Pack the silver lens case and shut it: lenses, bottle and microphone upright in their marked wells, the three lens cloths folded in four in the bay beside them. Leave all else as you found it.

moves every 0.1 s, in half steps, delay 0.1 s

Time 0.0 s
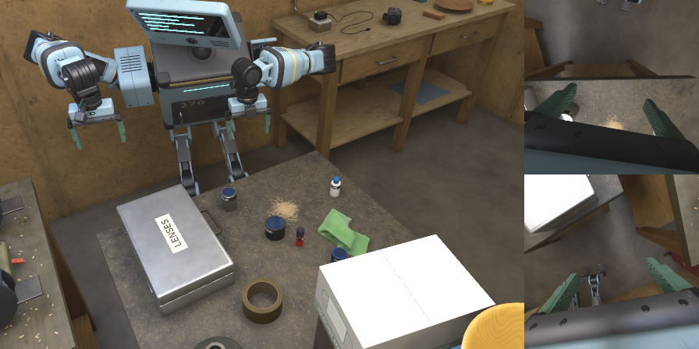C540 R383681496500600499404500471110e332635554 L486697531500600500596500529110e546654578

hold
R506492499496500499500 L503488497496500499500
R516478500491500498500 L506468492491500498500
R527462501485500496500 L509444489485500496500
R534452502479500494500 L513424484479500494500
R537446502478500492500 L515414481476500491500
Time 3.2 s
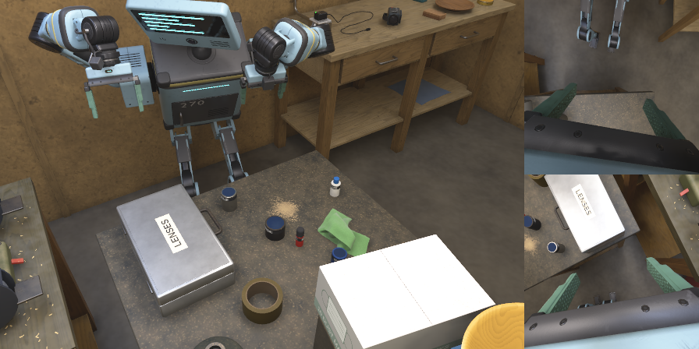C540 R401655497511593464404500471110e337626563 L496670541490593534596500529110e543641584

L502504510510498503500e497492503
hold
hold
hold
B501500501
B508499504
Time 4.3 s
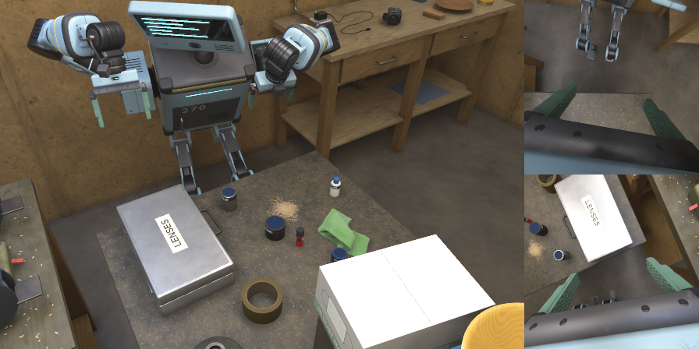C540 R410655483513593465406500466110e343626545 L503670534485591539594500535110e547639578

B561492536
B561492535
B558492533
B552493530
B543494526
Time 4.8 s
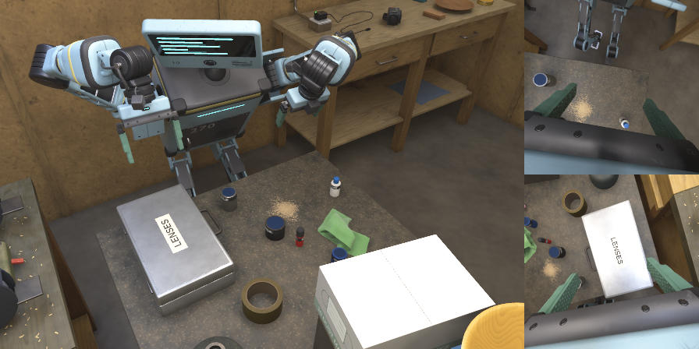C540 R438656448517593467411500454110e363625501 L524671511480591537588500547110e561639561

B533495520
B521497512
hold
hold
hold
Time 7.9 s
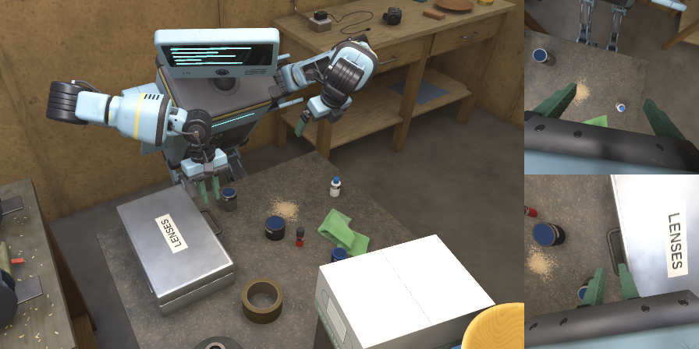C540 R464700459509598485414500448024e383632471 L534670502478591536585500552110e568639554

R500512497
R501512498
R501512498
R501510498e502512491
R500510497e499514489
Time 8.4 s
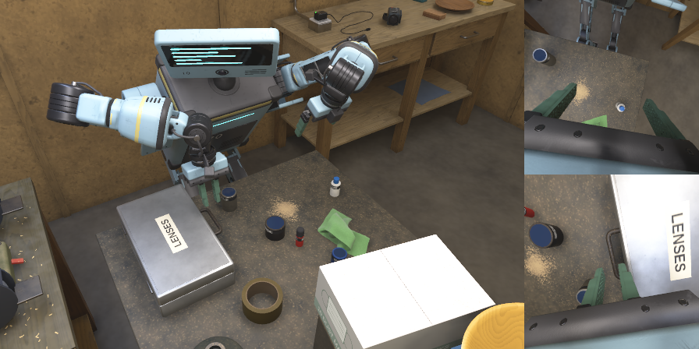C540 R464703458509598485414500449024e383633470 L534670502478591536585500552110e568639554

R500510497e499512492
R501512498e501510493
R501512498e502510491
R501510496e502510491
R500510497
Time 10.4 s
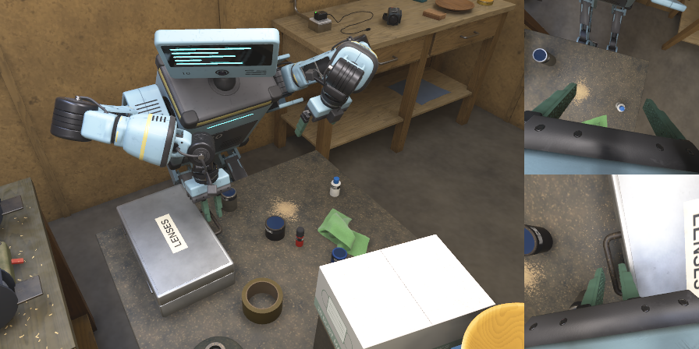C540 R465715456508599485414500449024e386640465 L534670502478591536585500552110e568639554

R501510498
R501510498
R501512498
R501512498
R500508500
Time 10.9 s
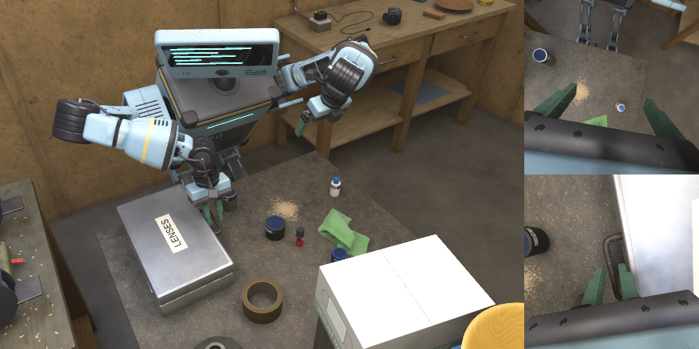C540 R465718456509599485414500448024e387640464 L534670502478591536585500552110e568639554

hold
hold
hold
R498500499500500500494
hold
R500500500500500500494
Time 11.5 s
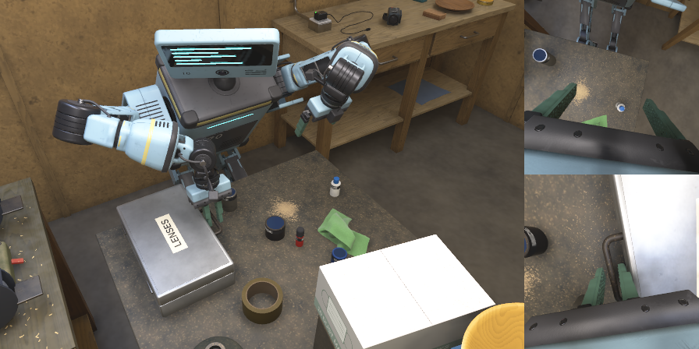C540 R465719456508599485414500448017e387641463 L535670502478591536585500552110e568639554

hold
R500500500500500500496
hold
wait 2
R503500500501500498497
hold
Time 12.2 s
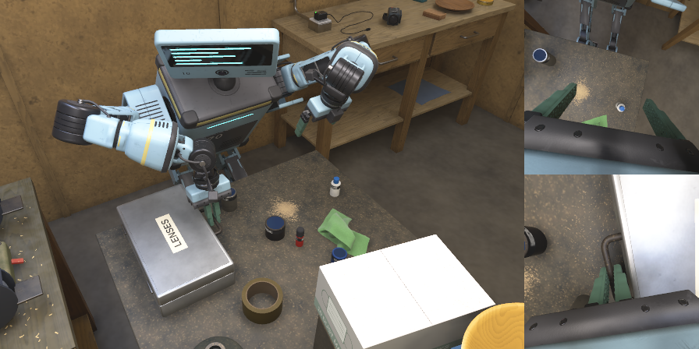C540 R465719455508599485414500448010e387641463 L534670502478591536585500552110e568639554

hold
R501496498498500499500
R501494498
R501492498498502499500
R500488497
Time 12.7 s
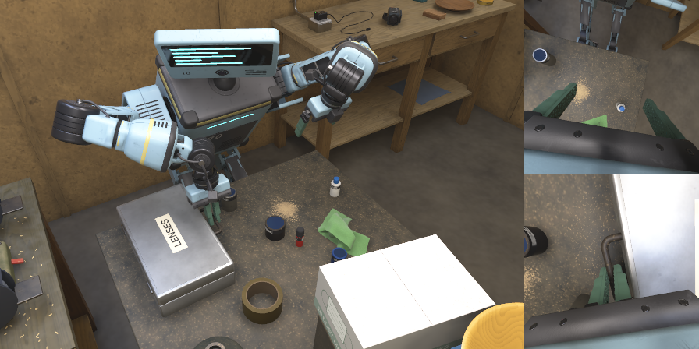C540 R465718455509599486415500448009e386641463 L534670502478591536585500552110e568639554

R500484497
R498482499
R497480497
R495478496
R494472495
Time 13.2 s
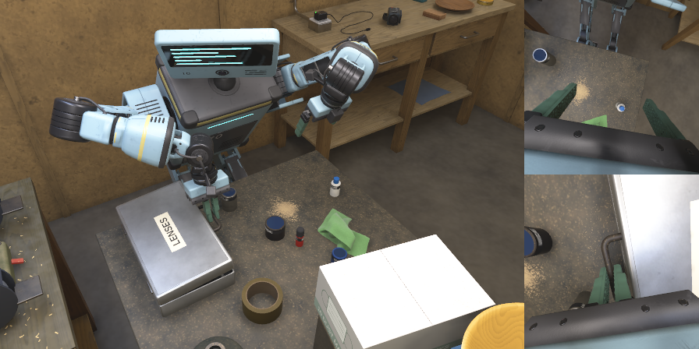C540 R464714455510598485414501448009e385640465 L535670502478591536585500552110e568639554

R492466494
R489460491
R485458490
R482458488
R480460486
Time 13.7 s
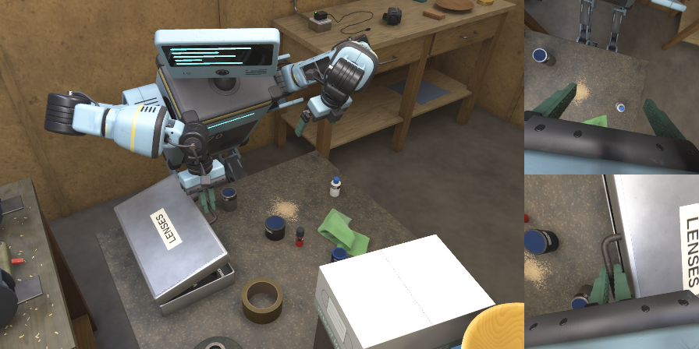C540 R462704454510598485414501448010e381638467 L535670502478591536585500552110e568639554

R477458484e478502508
R473456483
R468458479
R466460478
R463462475
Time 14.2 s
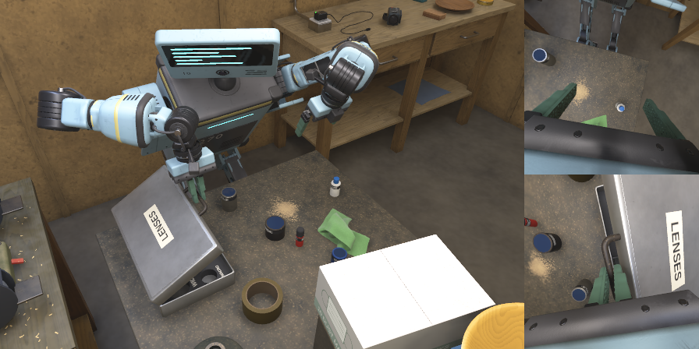C540 R456691451511598485414502448010e375638470 L535670502478591536585500552110e568639554

R461466476
R461470476
R463476475
R468484479
R473492483
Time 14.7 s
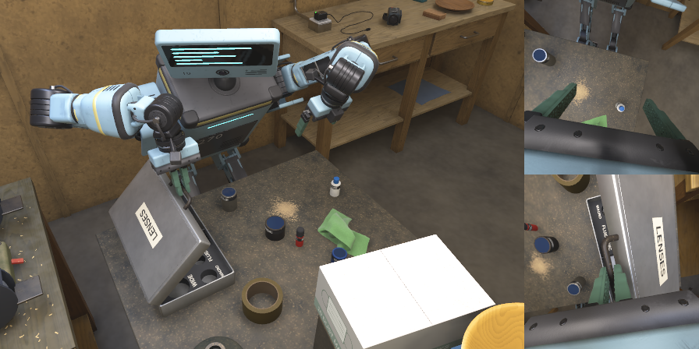C540 R448681446511598485414501448010e369638473 L535670502478591536585500552110e568639554

R482502488
hold
R492510494
hold
R492508494
R489498491
R483484489
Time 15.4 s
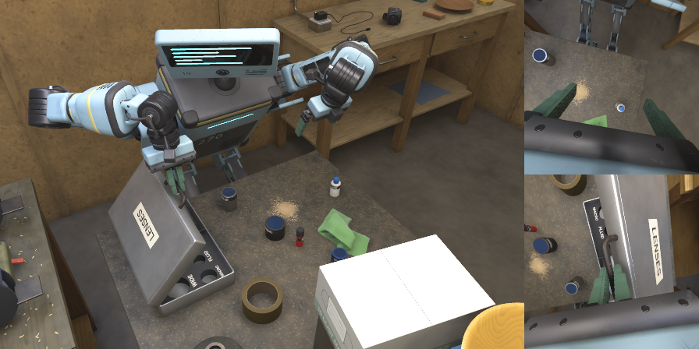C540 R446679445510598485414501448009e367638474 L535670502478591536585500552110e568639554

R474478484
R470474480
R462474477
R459474474
R454474471
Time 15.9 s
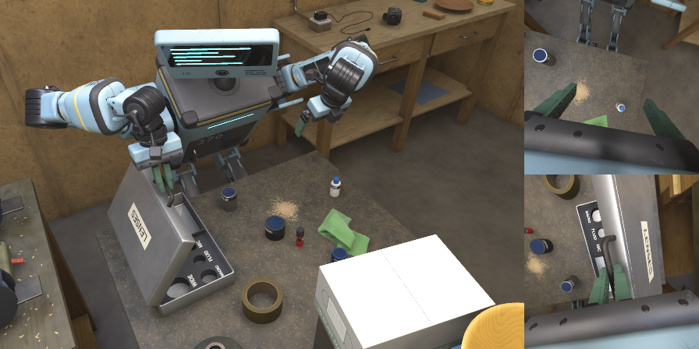C540 R439673440510598485414501449010e364639475 L534670502478591536585500552110e568639554

R448476468
R447480467e479520501
R447484467
R448488468
R453492469
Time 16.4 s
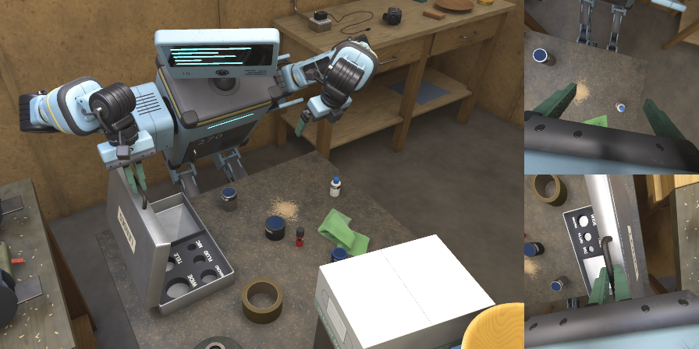C540 R425667432510598485414501449010e359644476 L534670502478591536585500552110e568639554

R457496473
R461498476
R466500478
R475500483
R488500490
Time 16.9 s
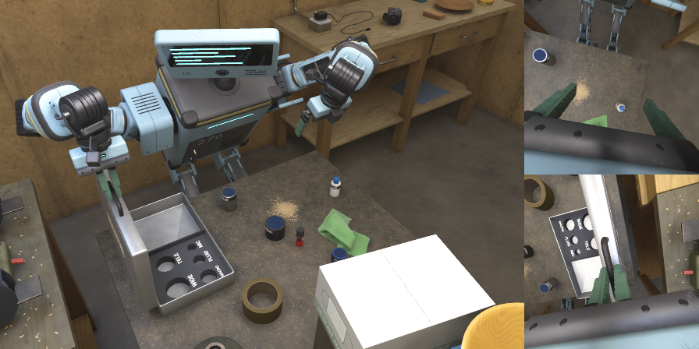C540 R414666425510598485414501449010e355647477 L534670502478591536585500552110e568639554

R497500497
hold
hold
R501500498
R498500496
R496500492500498500500
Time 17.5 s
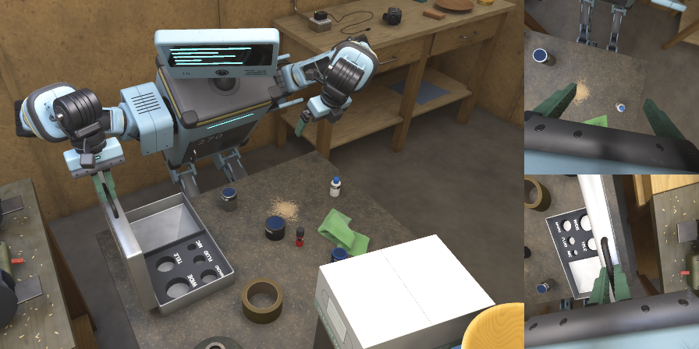C540 R412666424509598485414500449009e355647477 L534670502478591536585500552110e568639554

R493500489
R502500501500500500500
R506500502
hold
R500500500
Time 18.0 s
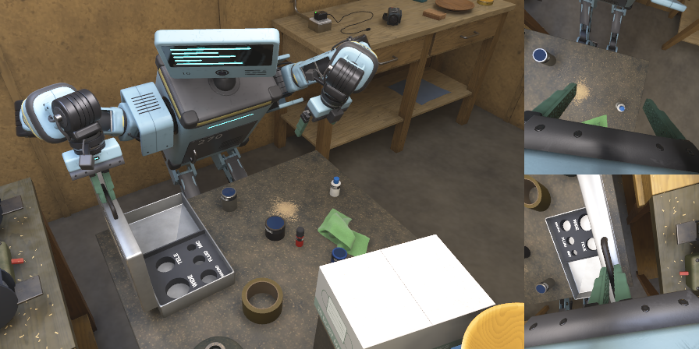C540 R412666423509598485414500448009e355647477 L535670502478591536585500552110e568639554

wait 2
R501500498
R498500496497500500500
R497500495
R495500493
R492500494500500500500
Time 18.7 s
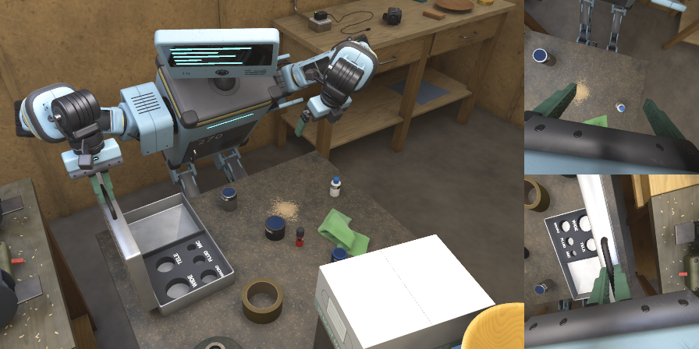C540 R411666423509598484414500448009e355647477 L534670502478591536585500552110e568639554

R492500494
R492500494
R492500494
R492500494
R492500494
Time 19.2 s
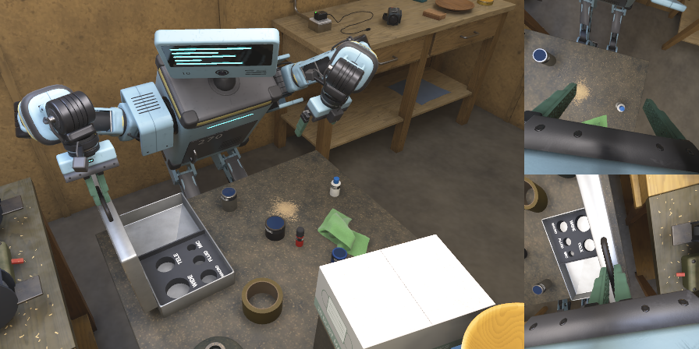C540 R409666422509598485414500448009e354648477 L534670502478591536585500552110e568639554

R492500494
R492500494
R492500494
R492500494
R494500495
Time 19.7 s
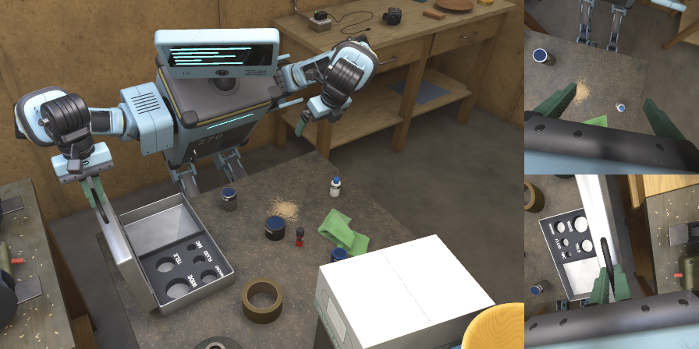C540 R406667420509598485414500448009e354649477 L534670502478591536585500552110e568639554

R494500495
R492502494
R492502494
R492502494
R491502492
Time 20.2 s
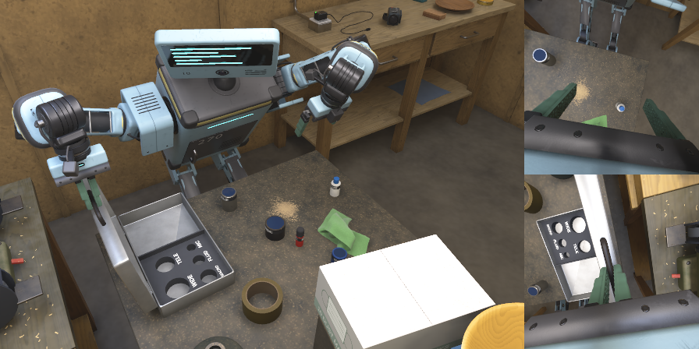C540 R405667419509598485414500448009e353649477 L535670502478591536585500552110e568639554

R491502492
R491502492
R489504494
R489504494
R489504494
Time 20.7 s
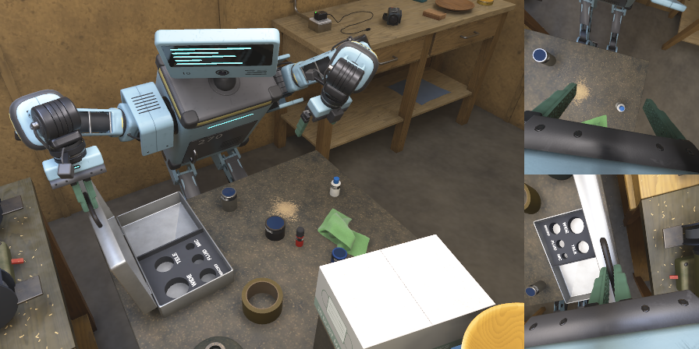C540 R403667418509598484415500448009e352650477 L535670502478591536585500552110e568639554

R489504494
R489504494
R489504494
R489504494
R489506494
